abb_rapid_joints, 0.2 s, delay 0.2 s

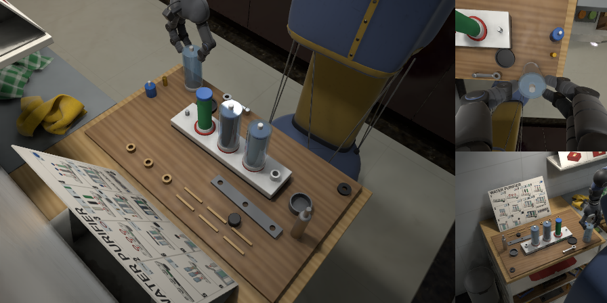R joints 134 56 -123 142 -75 18 -94, 494 -297 151, 0 0 -100, -9 -100 0, 46, tips 0 -35 176, 15 34 178, -15 33 178. Torso joints 574. Camera 1069 230 760, -48 -32 -82, -60 80 4
MoveAbsJ [134.2,55.7,-123.3,141.7,-75.0,18.1,-93.7], vmax, fine, tool0;
g_MoveTo 45.8;
Set_thumb [0.0,-34.6,176.2];
Set_index [15.2,34.2,178.0];
Set_middle [-15.2,33.1,178.0];
Set_torso [574.1];

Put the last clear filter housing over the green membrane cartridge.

MoveAbsJ [137.7,54.5,-122.3,140.5,-75.6,22.8,-96.6], vmax, fine, tool0;
g_MoveTo 30.6;
Set_thumb [0.0,-10.2,168.2];
Set_index [15.2,13.3,172.0];
Set_middle [-15.2,13.2,172.0];
